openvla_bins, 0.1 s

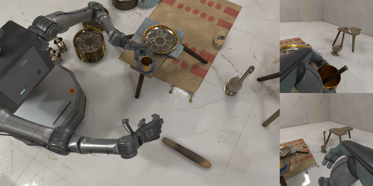R 44 130 1168, -6 -21 98, 98 -22 1, 32, tips 18 31 148, 28 80 149, 7 81 149, -12 48 79, -26 47 70. L 40 -197 1517, 35 81 47, -84 50 -23, 68, tips 17 -17 148, 28 -108 153, 7 -98 149, -12 -51 67, -26 -49 60. Camera 1732, 0 -42 -91

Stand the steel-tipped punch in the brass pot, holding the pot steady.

128 128 128 128 128 128 72 128 128 128 128 128 128 128 128 128 128 128 128 128 128 128 128 123 133 128 127 126 118 128 128 128 128 128 128 128 128 128 128 128 128 128 128 128
